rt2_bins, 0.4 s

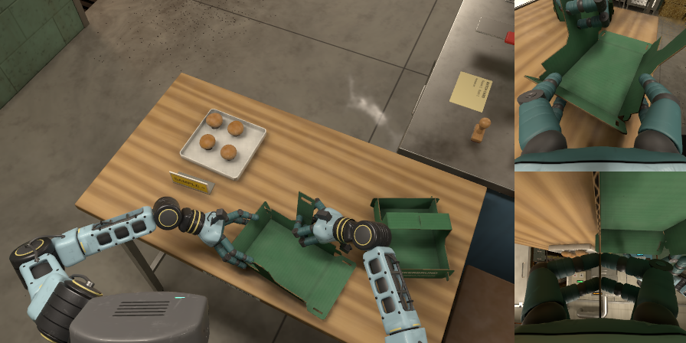R 538 0 88, 10 82 -56, -99 12 1, 0, tips 19 -6 107, 19 6 107, -19 6 107, -19 -6 107. L 437 95 66, 30 -82 -50, -93 -37 5, 104, tips 19 60 131, 19 -60 131, -19 -60 131, -19 62 130. Base. Camera 40 -179 1159, 46 27 -85, 46 -88 -3

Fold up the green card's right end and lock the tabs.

0 128 128 128 128 128 128 255 128 128 128 128 128 128 128 128 128 128 128 128 131 127 127 129 126 122 17 128 128 128 128 128 128 128 128 128 128 127 128 128 128 128
